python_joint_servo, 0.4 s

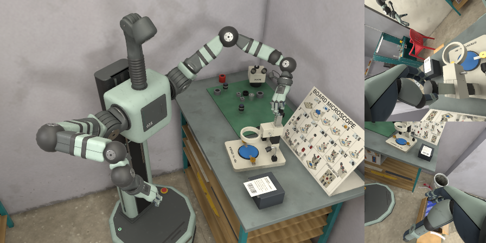R joints 162 57 27 106 63 -49 -75, 379 -305 254, -48 5 -88, 71 60 -35, 81, tips 13 -10 103, 18 89 104, 3 90 105, -11 90 102. L joints 152 41 -15 77 -32 -65 -96, 501 404 253, 25 2 -97, -8 100 1, 27, tips 14 -19 104, 20 -59 105, 4 -59 105, -9 -36 47. Torso joints 705. Base. Camera 1007 -755 1209, -53 56 -64, 75 67 -4
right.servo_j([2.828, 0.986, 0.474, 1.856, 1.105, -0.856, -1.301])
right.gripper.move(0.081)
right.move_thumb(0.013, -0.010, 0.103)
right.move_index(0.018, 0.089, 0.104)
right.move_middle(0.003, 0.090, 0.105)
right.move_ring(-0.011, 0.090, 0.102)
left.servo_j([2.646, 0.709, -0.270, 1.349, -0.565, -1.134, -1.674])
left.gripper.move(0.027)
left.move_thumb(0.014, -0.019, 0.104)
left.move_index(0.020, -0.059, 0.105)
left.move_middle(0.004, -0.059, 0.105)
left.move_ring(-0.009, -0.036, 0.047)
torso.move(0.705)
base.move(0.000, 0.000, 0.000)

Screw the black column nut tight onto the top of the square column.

right.servo_j([2.832, 0.988, 0.474, 1.860, 1.107, -0.854, -1.301])
right.move_middle(0.003, 0.089, 0.105)
left.servo_j([2.468, 0.784, -0.065, 1.119, -0.657, -1.444, -1.778])
left.gripper.move(0.012)
left.move_thumb(0.013, -0.041, 0.098)
left.move_index(0.019, -0.047, 0.102)
left.move_middle(0.005, -0.048, 0.101)
